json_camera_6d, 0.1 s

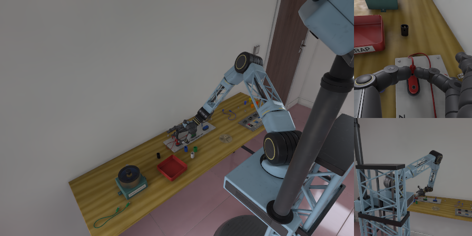R 3 162 1478, -70 71 5, -48 -53 71, 4, tips 0 -15 158, 30 94 176, 0 12 161, -30 94 176. Base. Camera 1051, -5 -81 -59
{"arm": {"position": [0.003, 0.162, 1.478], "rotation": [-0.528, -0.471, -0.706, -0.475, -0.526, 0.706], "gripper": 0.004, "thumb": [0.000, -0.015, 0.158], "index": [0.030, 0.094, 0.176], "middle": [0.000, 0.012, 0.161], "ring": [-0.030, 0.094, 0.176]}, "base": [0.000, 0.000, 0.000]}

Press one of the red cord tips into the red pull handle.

{"arm": {"position": [0.003, 0.162, 1.478], "rotation": [-0.529, -0.471, -0.706, -0.475, -0.526, 0.706], "gripper": 0.000, "thumb": [0.000, -0.009, 0.154], "index": [0.030, 0.094, 0.176], "middle": [0.000, 0.002, 0.155], "ring": [-0.030, 0.094, 0.176]}, "base": [0.000, 0.000, 0.000]}
